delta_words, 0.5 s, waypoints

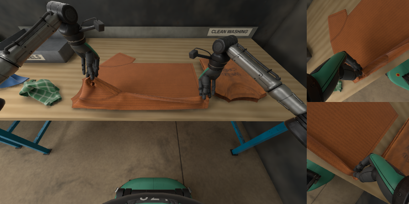R 233 417 357, 1 75 -66, 1 66 75, 0, tips 17 40 125, 23 53 126, 8 51 126, -12 47 121, -28 49 109. L -259 337 403, -4 82 -57, -6 -57 -82, 0, tips 14 -39 125, 21 -52 126, 6 -50 125, -12 -47 122, -27 -49 109. Base. Head 0 45. Camera 485, 0 79 61, 100 0 0

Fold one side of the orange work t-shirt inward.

R down 4 away 5 tipnear 1t504539478i497477489m497487493r500500500l500500500 L down 18 away 25 tipaway 0t506459478i497524489m499509495r500500500l500500501 B500500500
